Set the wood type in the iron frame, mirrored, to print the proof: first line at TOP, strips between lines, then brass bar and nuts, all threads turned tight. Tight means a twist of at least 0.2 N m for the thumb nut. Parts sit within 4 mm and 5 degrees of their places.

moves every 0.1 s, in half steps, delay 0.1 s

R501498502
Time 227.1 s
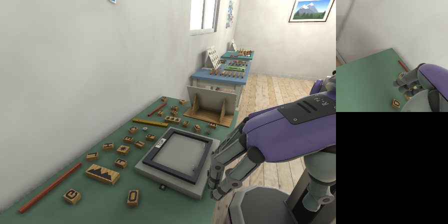C529 R528547282500600500401500515093t515490622i521603619m504605623r487605619l472601598e573506298

R501494502
R501482502e499484498
R501464502e501466497
R502450504e499454498
R502446504e499450498
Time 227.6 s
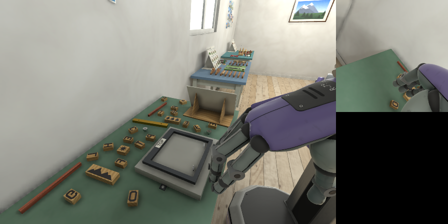C529 R528541282500600500401500515093t515490622i521603619m504605623r487605619l472601598e573500298

R501446502e499450498
R501464502e499466498
R501470502e501472497
R501470502e501470497
R501460502e501462497
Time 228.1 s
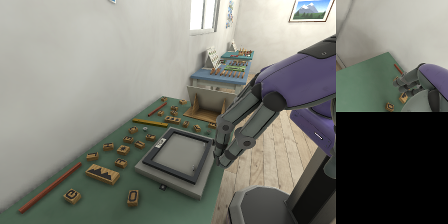C529 R528531282500600500401500515093t515490622i521603619m504605623r487605619l472601598e573490298

R502462504e499464498
R502466504e501468497
R501478502e501478497
hold
hold
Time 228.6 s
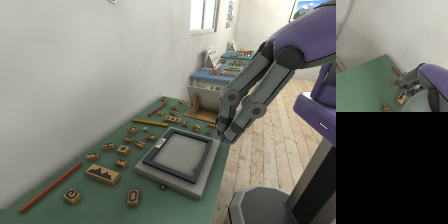C529 R528524282500600500401500515093t515490622i521603619m504605623r487605619l472601598e573483298

hold
hold
hold
R505498518499502498500
R508500535499504498500
R511502558500506496500
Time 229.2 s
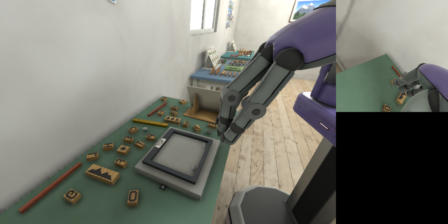C529 R528524284501600500401501516093t515490622i521603619m504605623r487605619l472601598e573483301

R514504575499508494500
R519506601497512490500
R524506622498514488500
R527508631498514488500
R528510633498514488500
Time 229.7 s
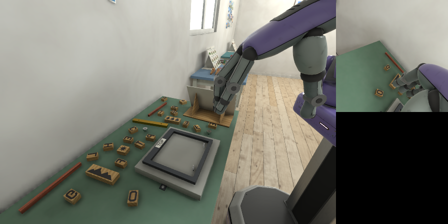C529 R533526308508600497404509525093t515490622i521603619m504605623r487605619l472602598e575484323

R527508636498516488500
R527508636498516488500
R525510632499516489500
R526510634499516489500
R526508634496516489500
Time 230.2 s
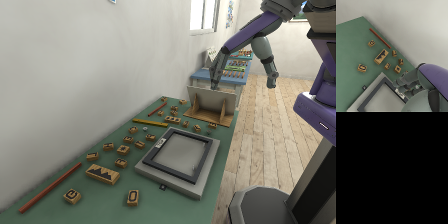C529 R539529338516598492409518536093t515490622i521603619m504605623r487605619l472602598e578486346

R527510636496516489500
R527510636496514489500
R527510636496514489500
R525508637496516489500
R526510634496516489500
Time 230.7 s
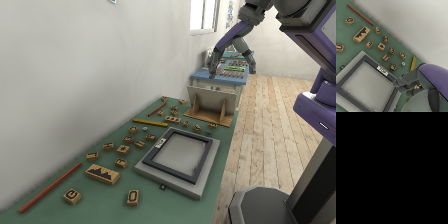C529 R547532375525595484417530548093t515490622i521603619m504605623r487605619l472602598e581488380

R527510636496516489500
R527510636496514489500
R526510639496514489500
R527510636494516489500
R527510636495516491500
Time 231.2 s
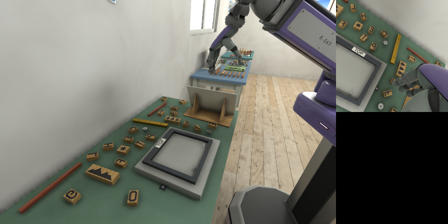C529 R554535410532591474428541556093t515490622i521603619m504605623r487605619l472602598e582490409

R527510636495514491500
R527510636494514489500
R527512636494516489500
R527512636495516491500
R527510636493514492500
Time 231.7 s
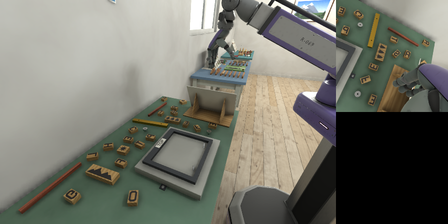C529 R560537440534587464439550562093t515490622i521603619m504605623r487605619l472602598e583491434

R527510636493514492500
R527510636492516490500
R527512636492516490500
R528512638493514492500
R527512636492514493500
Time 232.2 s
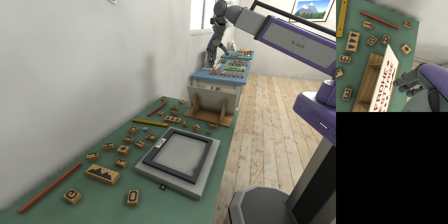C529 R567540474535581452452559565093t515490622i521603619m504605623r487605619l472602598e584492467

R527510631492514493500
R523510613494512494500
R520508590495510496500
R514506563498508496500
R508502544499504498500
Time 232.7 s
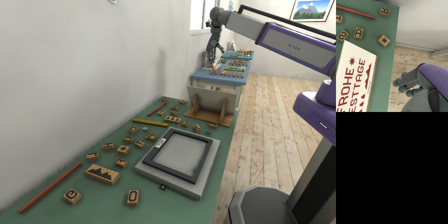C529 R574543506532574442463567565093t515490622i521603619m504605623r487605619l472602598e585495501

R505500522
hold
hold
hold
hold
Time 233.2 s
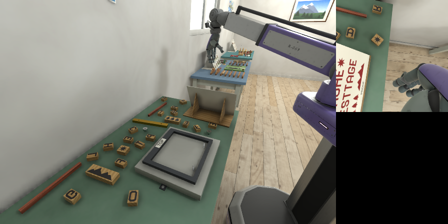C529 R574543510532574441464567565093t515490622i521603619m504605623r487605619l472602598e586495504

hold
hold
R501498497
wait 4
Ri501500500r500493502l500499501
Ri502500500m501500500r500469502l501484506
Rm502500500r502439484l505455503
Ri502500500m502500500r503436461l508439485
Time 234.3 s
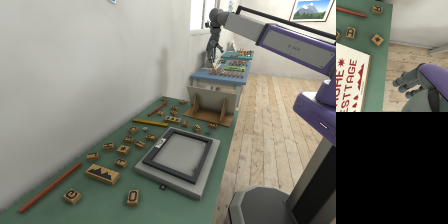C529 R574543510532574441464567565093t515490622i523603619m504605623r488587623l472593603e586495503

Rr501457457l508450470
Rr500484473
Rr501497490l503491483
Rr501500497l502497492
R496504500501498502500t500504500i500497501m500497500r501500498l503498495
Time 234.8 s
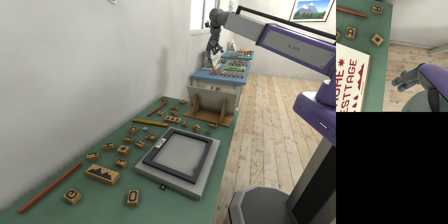C529 R574543510532574441464567565093t515490622i524603619m506605623r490531580l479534576e586495503

R489514504504490503500t500507500i500494502m500493500
R479530507509478504500t500510500i500491503m500490500
R469544510513468507500t500511500i500492502m500489500
R455562514517458514500t500507500i500491502m500495500
R442582519518444520500t500505500i500496501m500495500
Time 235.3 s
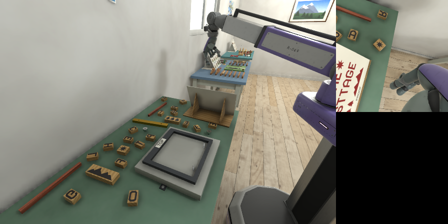C529 R569551512539579453450561562077t515502622i524594622m506594623r491531578l481532571e581502502

R435596522518436524500t500503500i500497501m500496500
R434602525518432529500t500507500i499494501m500496500r500500498l501500499
R436602524517432532500t500499500i500499500m500499500r500500499
R436602524514430533500t500499500i500501500m500499500l501501500
R437602526508432535500t500511499i500496500m500492499r500499498l501500498
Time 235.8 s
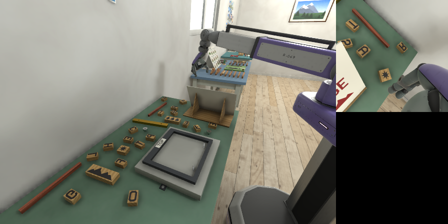C529 R554574519538591485415541533066t515508622i523587623m506589623r491531578l482532571e576520502

R438602528503432535500t500500499i500501500m500499500r500500501l501501500
R439604529501432534500t500499500i500501500m500501500
R440602531495434532500r500500501
R447594527493442529500
R457580521493454524500t500499500
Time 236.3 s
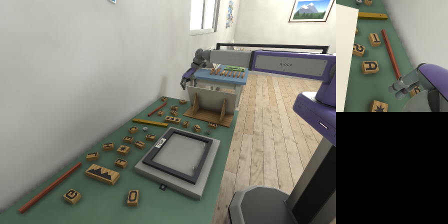C529 R535603528511599502405512471067t515507622i524589623m506588623r491531579l482533570e569551520

R471562514494468517500
R482544510497480511500
R493526504498490505500
R498510501
hold
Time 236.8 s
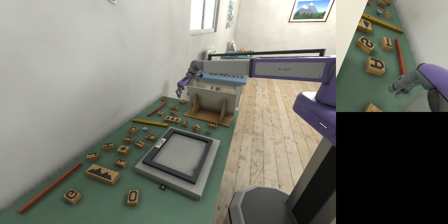C529 R529616531500600500413500450068t515506622i524589623m506589623r491531578l482533570e565562528

R502498499
hold
hold
hold
R499514498t500503500i500498500m500497500
R496532497t500505500i500497500m500495500
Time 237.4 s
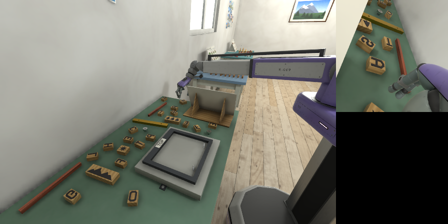C529 R529617531500600500413500451068t515506622i524589623m506589623r491531578l482533570e566562528

R495540498i500496500
R496534500i500495500m500495500
R498528501t500502500i500495500m500495500
R501524497i500495500m500495500
R501518497t500502500i500495500m500495500
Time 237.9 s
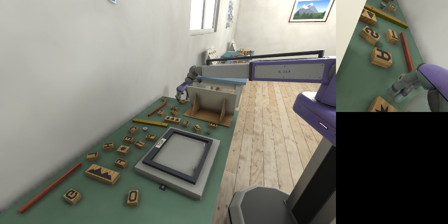C529 R528627531500600500413500451054t515512622i524582623m506580623r491531578l482533570e564571528

R502512499t500503500i500495500m500495500
R502506499t500504500i500495500m500495500
R502502499t500504500i500495500m500495500
Rt500504500i500495500m500495500
Ri500495500m500495500
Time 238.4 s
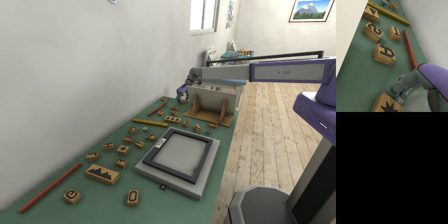C529 R528629531500600500413500451043t515516622i524574623m506574623r491531578l482533570e564573528

Rt500498500i500495500m501500500
Rt500505499i500498500m500498499r500500499
Rt501513497i499496499m500495498r500499496l501499498
R502490499t501521495i499493498m500491497l501499496
R500476500t501519496r500499496l502499496
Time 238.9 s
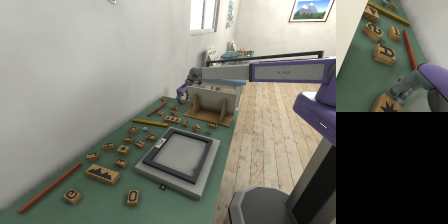C529 R528629531500600500413500451041t515517622i524573623m506573623r492531577l482532569e564573528

R492458490500502500500t501519496i499490499m500489497r500499496l502499496
R482442476500506500500r500499496l501499496
R465432453500514500500r500499496l501499496
R443430431500520500500r500499496l501499496
R431432412501526502500r500499496l501500496
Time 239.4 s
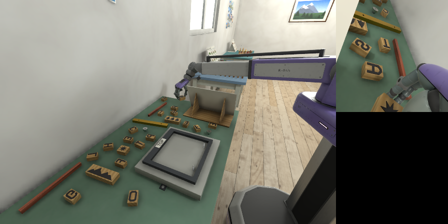C529 R520614522501600500409500458040t515517622i524572623m507572623r492529571l484530562e560560518

R428440403501528502500r500499496
R437450393501528502500r500499496
R445462384500528500500r500500496l500501498
R456472376500528500500
R465484371499526503500
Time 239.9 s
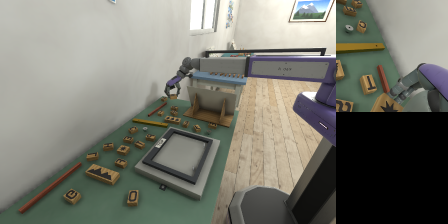C529 R504603494501600501401501483040t515517622i524572623m507572623r492528566l483531557e550550486

R473492369499524503500r500500497
R478498366500524500500
R485504366500522500500
R489508364498522501500
R492508365498522501500
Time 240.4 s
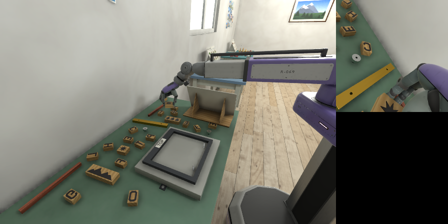C529 R499603459500600500400500504040t515517622i524572623m507572623r492528565l483531556e549550451

R492510370500520500500
R493512367500520500500
R492512365498520501500
R492510365498520501500
R491508368498520501500
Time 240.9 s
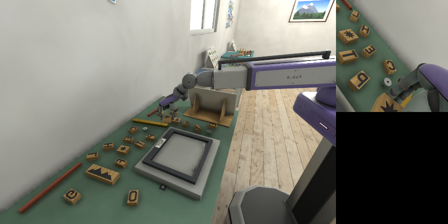C529 R497606428500600500402500521040t515517622i524572623m507572623r492528565l483531556e549552423

R491508368498520501500
R490508366498520501500
R488508367500518500500
R487508370500518500500
R489508381498516501500
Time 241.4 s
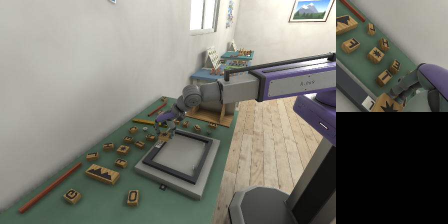C529 R494609393500600500407500538040t515517622i524572623m507572623r492528565l483531556e547555391

R490508400497514499500
R493512429497510499500
R496516459
R500516479
hold
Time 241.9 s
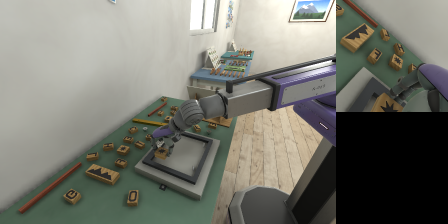C529 R492613373500600500411500546040t515517622i524572623m507572623r492528565l483531556e543558368

R502500499500500500500
hold
hold
hold
R502496504
R503496505
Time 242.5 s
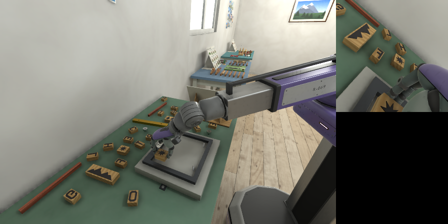C529 R492613373500600500411500546040t515517622i524572623m507572623r492528565l483531556e542559368

R502496508
hold
R502496504
hold
hold
R503500501500502500500
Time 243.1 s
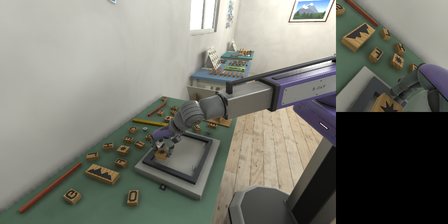C529 R492613373500600500411500546040t515517622i524572623m507572623r492528565l483531556e543558369

R503516501501504502500
R503532501
R503536501498502501500
R503528501
R499516498
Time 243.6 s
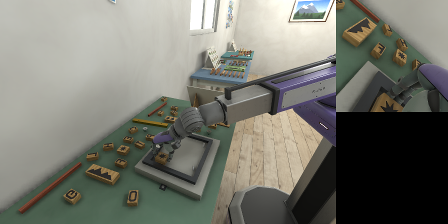C529 R492620373499600499412500548040t515517622i524572623m507572623r492528565l483531556e543564368

R497506495
R500502496
R502500499
Rt503519496m499490497
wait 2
Rt502509499i500495500m500495499r500500499
R503496501t499500500i501500500m501500500r500500499
R501496502t500499500i500501500m500501500r499500500
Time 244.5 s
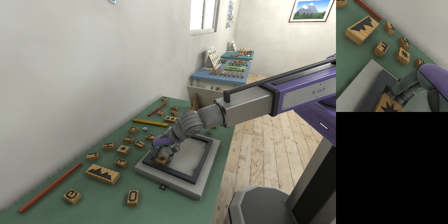C529 R491621372499600499412500548040t514517622i524572623m506572623r492528565l483531556e542565367

Rm500501500r499500500
Rt501500500i499501500m500501500r500500499
R503498501t500499500i500501500m500501500r500500499
R504496500t500495500i500505500m500505500r501500500l500500501
R506494499t500492500i500511500m500509500r500500504l500500502
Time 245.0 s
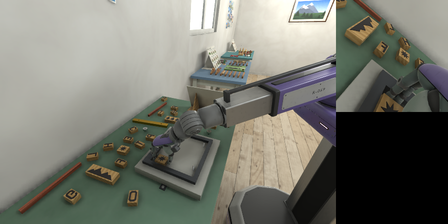C529 R491621372499600499412500548045t514515622i524574623m506575623r492528565l483531557e542565367

R504488500t500491500i500513500m500512500r499502509l499500509
R504478503t501493500i500511500m500510500r499502508l500499508
R492468511500498500500t501497500r499502508l500501509
R480462525t501500500r500501503l500501506
R454468548500494500500r500501503l499502505
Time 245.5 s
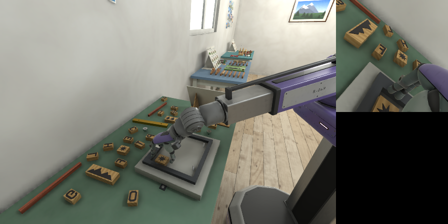C529 R491616373499600499412500547069t515505622i524589623m506588623r491530576l483531566e541560369

R431478570500492500500t500501500l500501502
R416488583500490500500l500501502
R411494588501488502500l500500502
R409496592501488502500
R411498591501490502500
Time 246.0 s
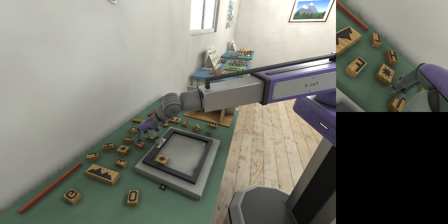C529 R471612392500600500408500540068t515506622i524589623m506588623r491531578l482532570e521558388

R411498588501490502500
R415500586501490502500
R427504575501490502500
R445510558501492502500
R466514537
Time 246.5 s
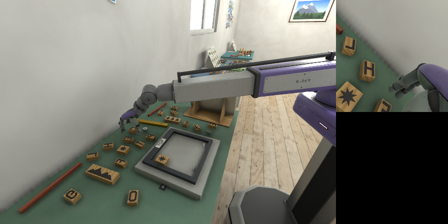C529 R449613413500600500405500531068t515506622i524589623m506589623r491531578l482532570e501560406

R479516523501498502500
R490510510
hold
hold
hold
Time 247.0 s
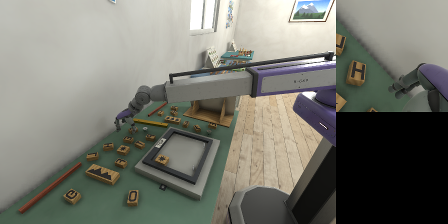C529 R445616417500600501405499530068t515506622i524589623m506589623r491531578l482532570e498562409

hold
hold
R504500498
hold
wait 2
R503514501497500499500t500503500i500498500m500497500
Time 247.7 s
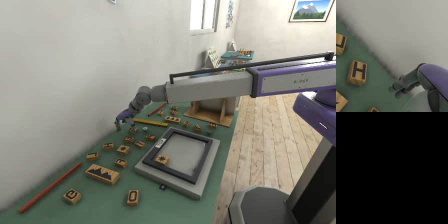C529 R445617416500600501405499530068t515506622i524589623m506589623r491531578l482532570e498563409

R504532503t500505500i500497500m500495500
R504538503i500496500
R502534504i500495500m500495500
R503528501t500502500i500494500m500495500
R503526501t500502500i500495500m500494500
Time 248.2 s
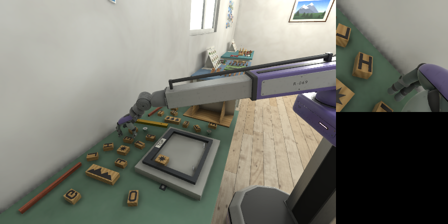C529 R445625417500600500405500530058t515511622i524584623m506583623r491531578l482532570e498569409

R503518501t500503500i500495500m500494500
R501510502t500503500i500495500m500494500
R501504502t500503500i500495500m500494500
R501502502t500504500i500495500m500494500
Ri500495500m500494500
